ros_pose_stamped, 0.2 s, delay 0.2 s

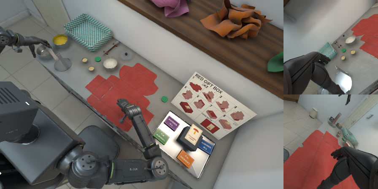R 401 -84 72, 2 6 -100, 25 97 6, 81, tips 13 -11 103, 18 89 104, 3 88 106, -11 90 102, -24 88 86. L 327 464 278, 0 0 -100, -100 0 0, 81, tips 13 10 103, 18 -89 104, 3 -90 105, -11 -90 102, -24 -88 86. Base. Camera 206 -308 967, 37 19 -91, 61 -79 8
right_pose: {position: {x: 0.4012, y: -0.0844, z: 0.0717}, orientation: {x: 0.125, y: 0.992, z: 0.032, w: 0.004}}
right_gripper: {position: 0.0806}
right_thumb: {thumb_x: 0.0128, thumb_y: -0.0110, thumb_z: 0.1030}
right_index: {index_x: 0.0177, index_y: 0.0892, index_z: 0.1042}
right_middle: {middle_x: 0.0033, middle_y: 0.0885, middle_z: 0.1057}
right_ring: {ring_x: -0.0105, ring_y: 0.0900, ring_z: 0.1021}
right_little: {little_x: -0.0237, little_y: 0.0879, little_z: 0.0857}
left_pose: {position: {x: 0.3272, y: 0.4644, z: 0.2779}, orientation: {x: 0.707, y: -0.707, z: 0.000, w: 0.002}}
left_gripper: {position: 0.0806}
left_thumb: {thumb_x: 0.0126, thumb_y: 0.0104, thumb_z: 0.1033}
left_index: {index_x: 0.0177, index_y: -0.0891, index_z: 0.1042}
left_middle: {middle_x: 0.0034, middle_y: -0.0895, middle_z: 0.1052}
left_ring: {ring_x: -0.0105, ring_y: -0.0901, ring_z: 0.1021}
left_little: {little_x: -0.0236, little_y: -0.0879, little_z: 0.0857}
base: {forward: 0.0000, left: 0.0000, turn_left: 0.000}

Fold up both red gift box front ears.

right_pose: {position: {x: 0.3500, y: -0.1769, z: 0.1091}, orientation: {x: 0.055, y: 0.996, z: 0.068, w: 0.003}}
right_thumb: {thumb_x: 0.0126, thumb_y: -0.0111, thumb_z: 0.1027}
right_index: {index_x: 0.0178, index_y: 0.0890, index_z: 0.1043}
right_middle: {middle_x: 0.0036, middle_y: 0.0896, middle_z: 0.1054}
right_ring: {ring_x: -0.0106, ring_y: 0.0899, ring_z: 0.1022}
right_little: {little_x: -0.0237, little_y: 0.0878, little_z: 0.0858}
left_pose: {position: {x: 0.3275, y: 0.4642, z: 0.2778}, orientation: {x: 0.707, y: -0.707, z: 0.000, w: 0.001}}
